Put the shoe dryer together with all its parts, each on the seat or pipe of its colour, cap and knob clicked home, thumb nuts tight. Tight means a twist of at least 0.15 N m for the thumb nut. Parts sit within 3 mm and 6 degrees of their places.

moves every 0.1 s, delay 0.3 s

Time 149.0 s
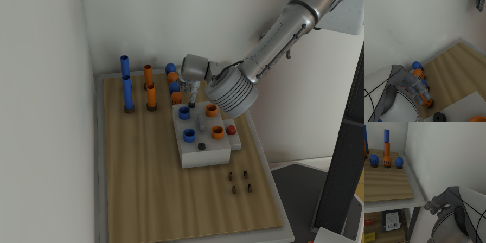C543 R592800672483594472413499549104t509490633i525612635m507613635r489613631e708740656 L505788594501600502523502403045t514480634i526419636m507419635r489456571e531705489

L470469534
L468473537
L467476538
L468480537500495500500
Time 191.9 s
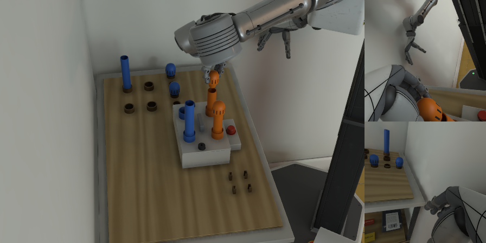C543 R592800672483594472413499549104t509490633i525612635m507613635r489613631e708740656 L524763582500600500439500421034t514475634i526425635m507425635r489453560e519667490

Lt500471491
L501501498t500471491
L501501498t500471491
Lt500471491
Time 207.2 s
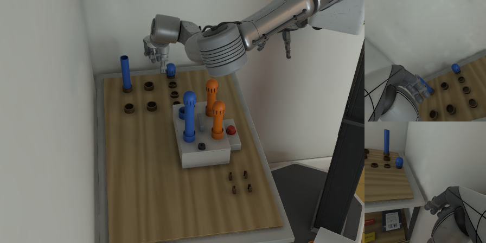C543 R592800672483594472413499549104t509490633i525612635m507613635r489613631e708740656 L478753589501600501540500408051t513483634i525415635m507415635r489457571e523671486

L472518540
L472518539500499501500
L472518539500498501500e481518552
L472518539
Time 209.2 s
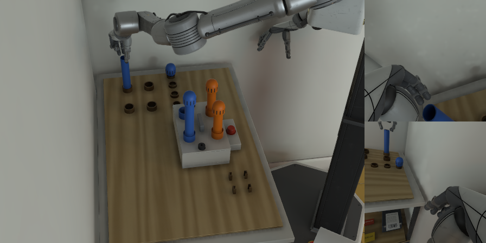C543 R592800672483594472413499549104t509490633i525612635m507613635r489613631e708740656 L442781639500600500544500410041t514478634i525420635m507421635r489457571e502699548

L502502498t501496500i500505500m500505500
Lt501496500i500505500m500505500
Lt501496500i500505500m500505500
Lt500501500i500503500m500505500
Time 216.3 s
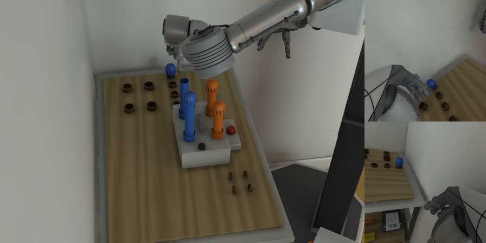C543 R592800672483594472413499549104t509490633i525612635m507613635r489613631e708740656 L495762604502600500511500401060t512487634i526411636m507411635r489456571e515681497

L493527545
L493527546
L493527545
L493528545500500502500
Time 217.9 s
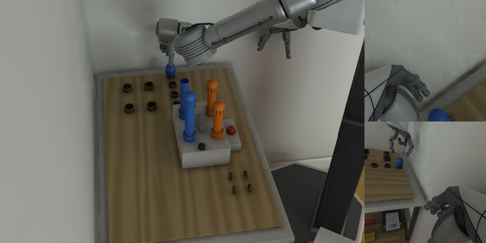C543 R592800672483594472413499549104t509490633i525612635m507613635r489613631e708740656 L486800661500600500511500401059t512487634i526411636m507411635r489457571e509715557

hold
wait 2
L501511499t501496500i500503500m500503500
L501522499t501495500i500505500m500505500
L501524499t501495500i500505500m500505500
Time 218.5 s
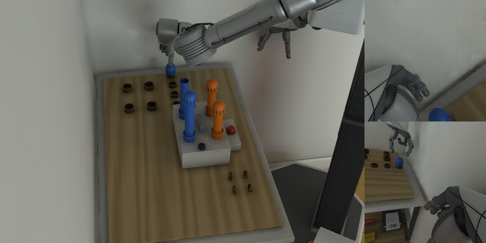C543 R592800672483594472413499549104t509490633i525612635m507613635r489613631e708740656 L485800661500600500511500401059t512487634i526411636m507411635r489457571e509715557

L501519498500499501500t501496500i500505500m500505500
L502514498t501496500i500506500m500505500
L501510498i500506500m500505500
L501505499t500497500i500506500m500505500
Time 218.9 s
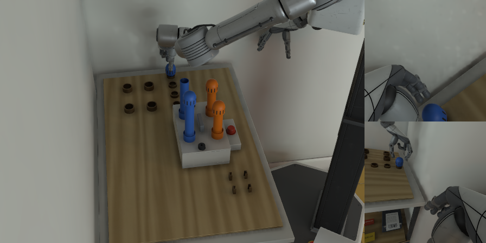C543 R592800672483594472413499549104t509490633i525612635m507613635r489613631e708740656 L485807661500600500511500401051t513483634i526416636m507416635r489457571e512718560

Lt500497500i500506500m500505500
Lt501497500i500506500m500505500
Lt500501500i500503500m500505500
Lt500494499i499504499m500502499
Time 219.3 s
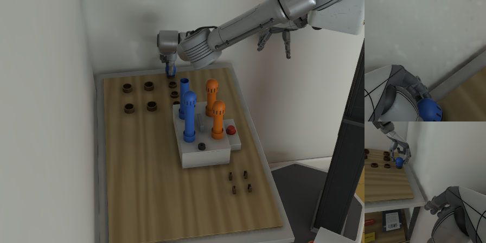C543 R592800672483594472413499549104t509490633i525612635m507613635r489613631e708740656 L485812661500600500511500401040t514479634i526423636m507422635r489457571e514721562

L501499498t501482496i499509497m500506497r500500497
L501495498t503471493i498513496m500511496
L501488498t503470492i498515496m500513496r500500497
L501481498t503470491i498516495m499514495r500500497
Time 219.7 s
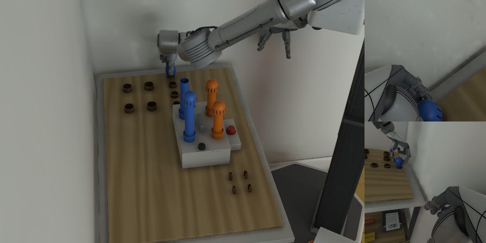C543 R592800672483594472413499549104t509490633i525612635m507613635r489613631e708740656 L485812661500600500511500401037t514479634i526426636m507425636r489457571e514721562

L502476496500501500500t503471491r500500497
L504474483500503500500t502471491r500500497
L506473469500505499500t502471491r500499497
L508471459500507499500t502471491r500499497e485471464
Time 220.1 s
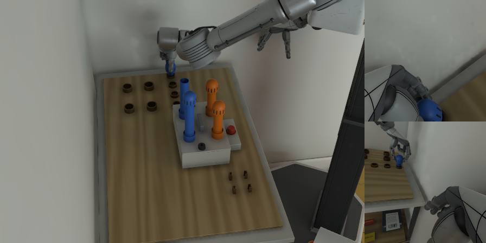C543 R592800672483594472413499549104t509490633i525612635m507613635r489613631e708740656 L485807661499600500511500401034t514476634i526426635m507425635r489457568e512719559

L509468454500508499500t502471491r500499497e486466461
L509467453500508499500t502471491r500499497e489464461
L509467453500508499500t502471491e492462462
L510467453500508499500t502471491m500514495r500499499e494460465
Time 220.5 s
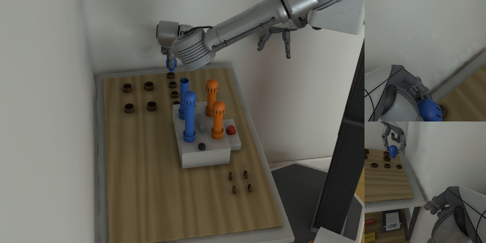C543 R592800672483594472413499549104t509490633i525612635m507613635r489613631e708740656 L487796650499600500505500400033t514476634i526427635m506426635r489456564e507711545

L509467453499508499500t502471491r500498499
L509468453499508499500t502471491
L509468453500508499500t502471491
L509467453500508498500t502471491
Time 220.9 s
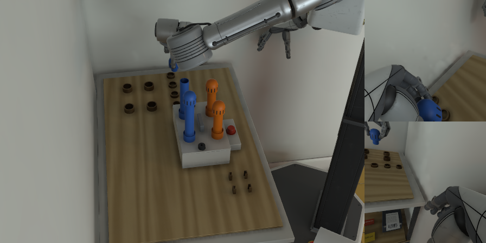C543 R592800672483594472413499549104t509490633i525612635m507613635r489613631e708740656 L491781631499600501493501400033t514476634i526427635m506426635r489455561e505695525

L509467453499508498500t502471491
L509467453499508499500t502471491
L509468452499509499500t502471491
L508470453500508499500t502471491
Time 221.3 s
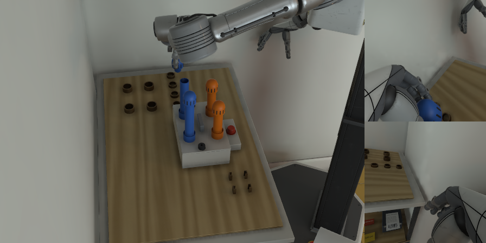C543 R592800672483594472413499549104t509490633i525612635m507613635r489613631e708740656 L495765608499600501480501402033t514476634i526427635m507426635r489453560e509673505

L508474455500507499500t502471491
L507485462499506499500t502471491
L505496472499505499500t502471491
L502500484t502471491
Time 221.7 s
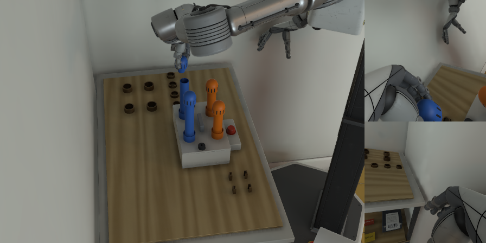C543 R592800672483594472413499549104t509490633i525612635m507613635r489613631e708740656 L498753591499600501470500405033t514476634i526427635m507426635r489453560e517663494

L501501493500501499500t502471491
Lt502471491
Lt502471491
L500501499t502471491
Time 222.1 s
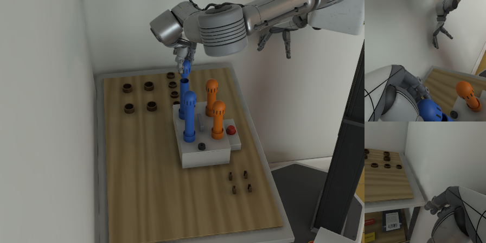C543 R592800672483594472413499549104t509490633i525612635m507613635r489613631e708740656 L500749579499600500463500407033t514476634i526427635m507426635r489453560e523659487

L501507500499500501500t502471491
L501514501498500501500t502471491e490506510
L501514500499500501500t502471491
L501510499t502471491
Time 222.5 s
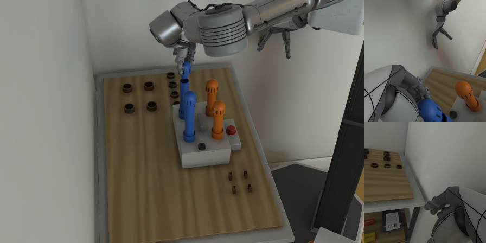C543 R592800672483594472413499549104t509490633i525612635m507613635r489613631e708740656 L500750579500600500463500407033t514476634i526427635m507426635r489453560e523659487

L501505498t502471491
L501502498t502471491
Lt502471491
Lt502471491
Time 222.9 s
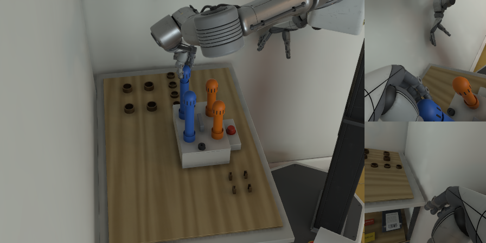C543 R592800672483594472413499549104t509490633i525612635m507613635r489613631e708740656 L500755580499600499463498407033t514476634i526427635m507426635r489453560e521661488

Lt502471491
Lt502471491
Lt502471491
L500501498t502471491
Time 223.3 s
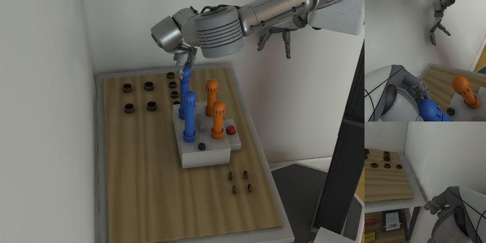C543 R592800672483594472413499549104t509490633i525612635m507613635r489613631e708740656 L500755580499600499463498407033t514476634i526427635m507426635r489453560e521661488

Lt502471491
Lt502471491
Lt502471491
Lt502471491
L500503499t503461486i496522493m500518493
L501508499500500501500t504459484i496523492m500520492
L501511499t504458483m499520492
L501511499500500501500t504458483
L501509499t504459483
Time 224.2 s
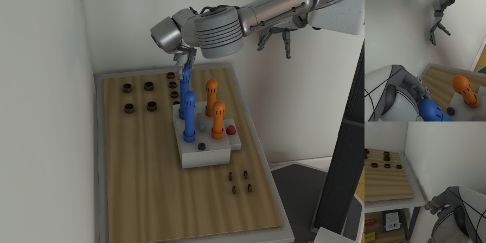C543 R592800672483594472413499549104t509490633i525612635m507613635r489613631e708740656 L500756580498600499463498407033t514476634i526427635m507426635r489453560e521661489

L501508498t504459483
Lt504459483
L501505498t505459484
L500503497t505459484
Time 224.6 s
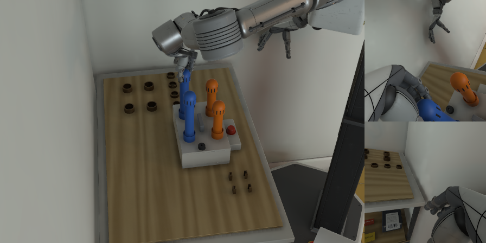C543 R592800672483594472413499549104t509490633i525612635m507613635r489613631e708740656 L500759580497600499463498407033t514475633i526427635m506426635r489453560e520663489

Lt505458484
L501503498t505459484
Lt505458484
Lt505458484
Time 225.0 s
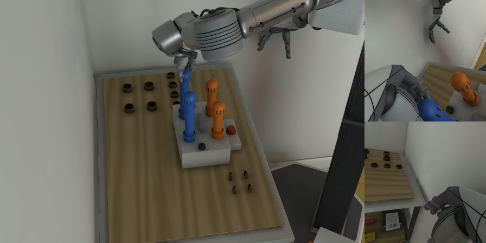C543 R592800672483594472413499549104t509490633i525612635m507613635r489613631e708741656 L500759580497600498463498407033t514476633i526427635m506426635r489453560e521663489

L501503498t505458484
L500501497t505458484
L500500496t505458484
Lt505459484
Lt505458484
Lt505458484
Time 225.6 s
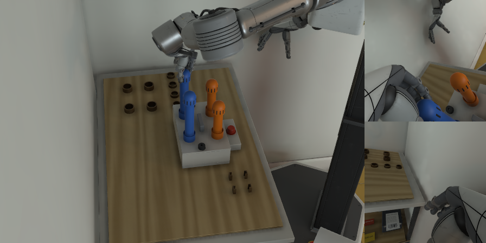C543 R592800672483594472413499549104t509490633i525612635m507613635r489613631e708740656 L500759580497600498463498407033t514476633i526427635m506426635r489453560e521663489

Lt505458484
Lt502478494i499512497m500510496
Lt500500499i500501500m500501500
L500500498t500501500i500499500m500499500
hold
Lt500499500i499499500m500499500
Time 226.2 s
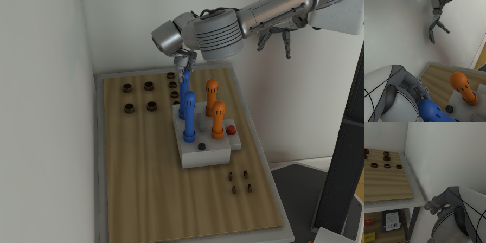C543 R592800672483594472413499549104t509490633i525612635m507613635r489613631e708740656 L500759579497600499463498407035t514477633i526426635m506426635r489453560e521663489

Lt500499500i500499500m500499500
Lt499504500i500495500m500495500r500500501
Lt499507500i500490500m500490500r500502505
Lt499509500i499488500m500488500r500503507
Lt499508500i500489500m501489500r500503507
Lt499508500i500490500m501490500r500501506
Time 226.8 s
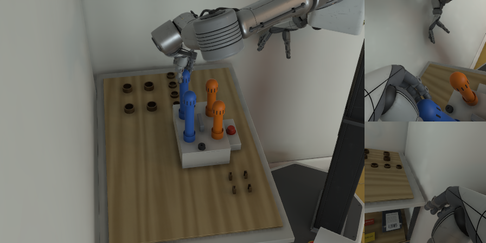C543 R592800672483594472413499549104t509490633i525612635m507613635r489613631e708740656 L499759579497600498463498407040t514479634i526423635m506423635r489453560e521663489

Lt498509500i500490500m500490500r500501504
Lt499508500i500492500m500493500r500500503
Lt499505500
hold
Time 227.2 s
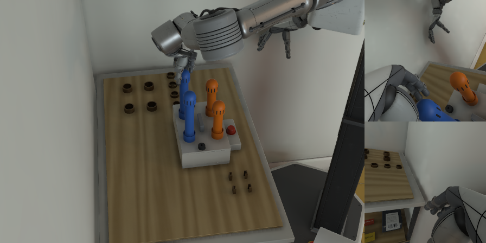C543 R592800672483594472413499549104t509490633i525612635m507613635r489613631e708740656 L499759579497600498463497407064t512489634i526409636m507408635r489456568e521663489

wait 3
L500500498
hold
L501493497
L501481498
L501468498
